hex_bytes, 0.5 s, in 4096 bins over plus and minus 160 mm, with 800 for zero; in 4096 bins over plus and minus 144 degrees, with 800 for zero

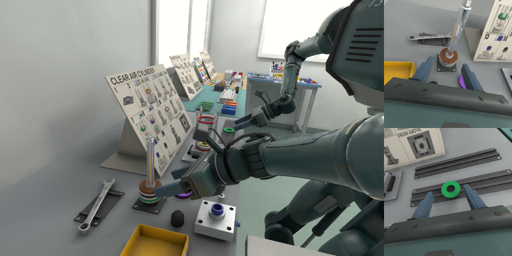R 216 320 880, -81 55 19, 23 0 97, 68. L -28 288 402, -77 54 33, 40 1 92, 64. Base. Camera 1143, 3 37 93, 100 -7 0

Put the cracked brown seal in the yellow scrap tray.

80080080080080080060D8E880D9E48017FF7FFA2F800800800
